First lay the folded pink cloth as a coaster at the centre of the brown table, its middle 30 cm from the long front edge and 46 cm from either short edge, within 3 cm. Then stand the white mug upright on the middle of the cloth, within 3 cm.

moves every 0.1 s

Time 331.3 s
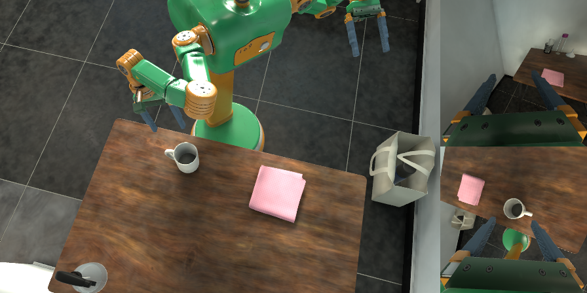C570 R461733349529590466405531501080e488677344 L605706396518534407402496480080e586733467

R499500501 L499500501
R499503501 L499503501
R500510501e500509500 L499509501e500509500
R500518500e501518500 L499517500e500518500
R500523500e500522500 L500524500e498523500
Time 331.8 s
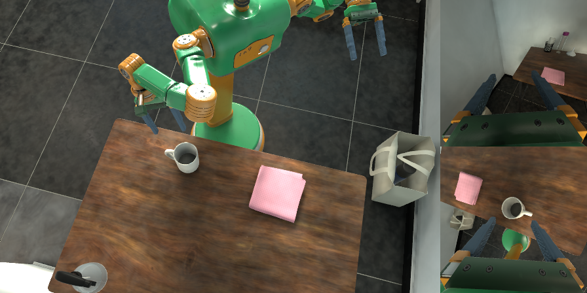C570 R461737349529590466405531501080e487681344 L605710396518534407402496480080e585738467

R499525500e499523499 L500525501e496525499
R499522501e499521500 L500522501e498522500
R500519501e500519500 L499519501e501519500
R500515501e501518501 L499515501e505516501
R499508501e501512501 L500508501e507509501
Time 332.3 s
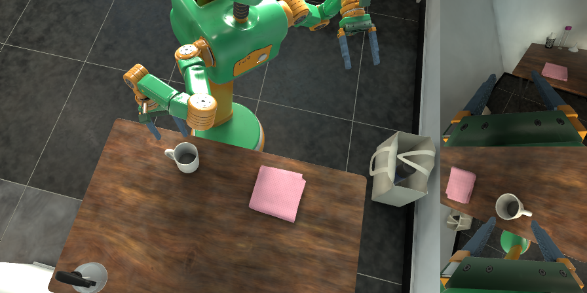C570 R461749349529590466405531501080e487693344 L605722396518534408402496480080e585749467

hold
hold
hold
hold
R507500496497493498460e503492504
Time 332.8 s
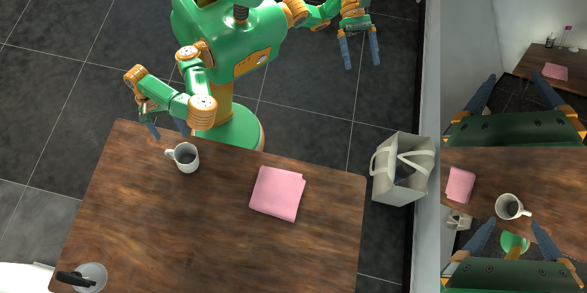C570 R462749349529589466405531500080e487694344 L605722396518534408402496480080e586750467

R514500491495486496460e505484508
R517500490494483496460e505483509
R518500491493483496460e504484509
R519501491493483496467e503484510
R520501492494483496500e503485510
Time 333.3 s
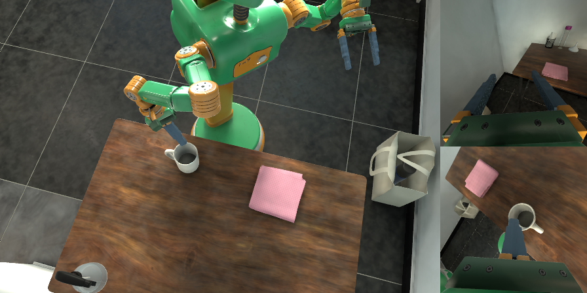C570 R472749344546583468413536466000e490685349 L605722396518534408402496480080e586750467

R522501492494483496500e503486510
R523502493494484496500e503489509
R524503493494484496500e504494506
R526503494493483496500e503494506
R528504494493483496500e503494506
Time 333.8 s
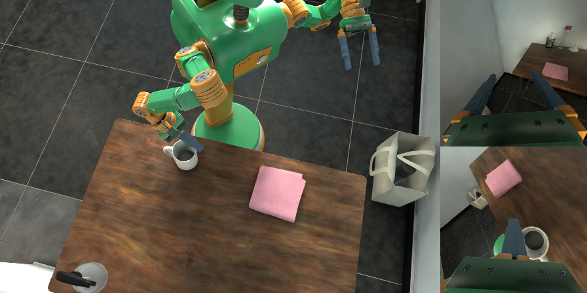C570 R484751340560577476429536440000e492680353 L605722396518534408402496480080e586750467

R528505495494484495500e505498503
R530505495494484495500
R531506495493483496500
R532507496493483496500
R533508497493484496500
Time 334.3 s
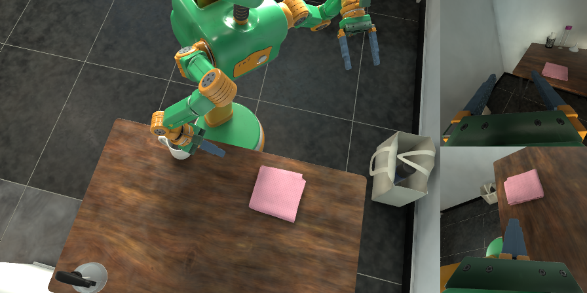C570 R503754337572569490457532415000e498682354 L605722396518534408402496480080e586750467

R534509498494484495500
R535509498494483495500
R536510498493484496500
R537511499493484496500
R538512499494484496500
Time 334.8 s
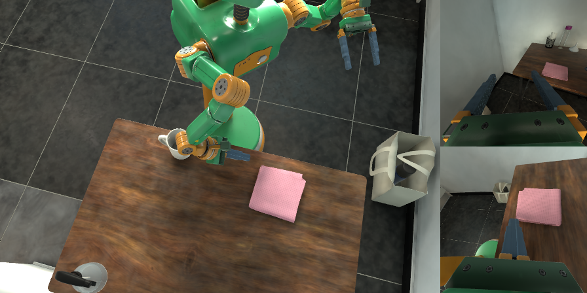C570 R522759336577564504485524404000e506687355 L605722396518534408402496480080e586750467

R538513500494483496500e517518502
R538513501493483495500
R538514502493484495500
R537515502493484496500
R537515503494484496500
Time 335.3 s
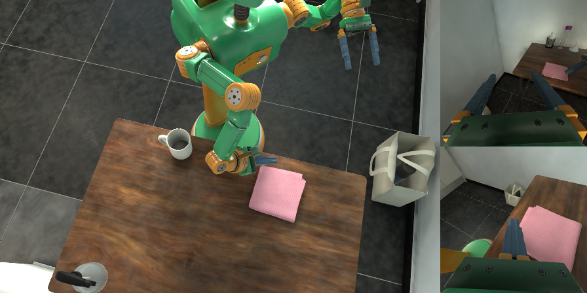C570 R546767337577559524522512403000e513696357 L605722396518534408402496480080e586750467

R536516505494484495500
R533516506494485495500
R527515506494486496500
R520513506495488497500
R510508504497494498500
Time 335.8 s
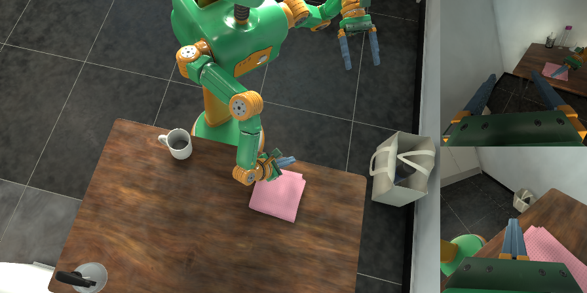C570 R562774341573557539547501412000e516707356 L605722396518534408402496480080e586750467

hold
R498501500499500500500
hold
hold
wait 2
R498500500
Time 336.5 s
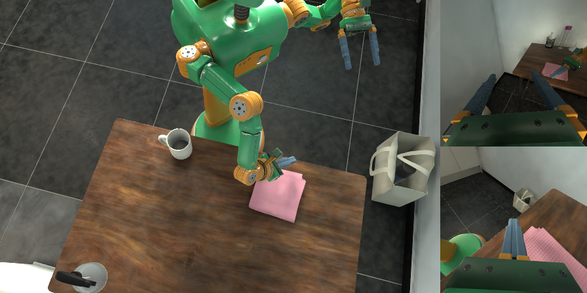C570 R562775341573557539547500412000e516708356 L605722396517534408402496480080e586750467

R497500500
hold
hold
hold
R501507499
R502513496e498519497 Le501500500
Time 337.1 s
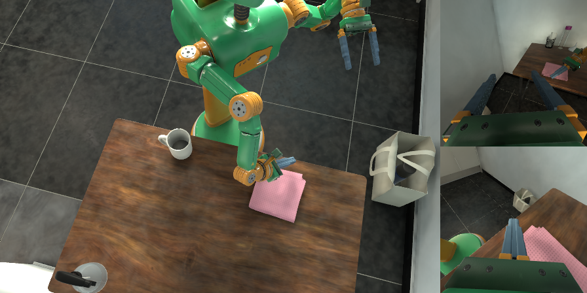C570 R562776340573557539547500412000e516709356 L605722397517534407402496480080e586750467

R500513492500499499500e496523496
R498509488e493522494
R498505483500505500500e494514495
R499502479500511500500e496505497
R499501475499515500500e499500500
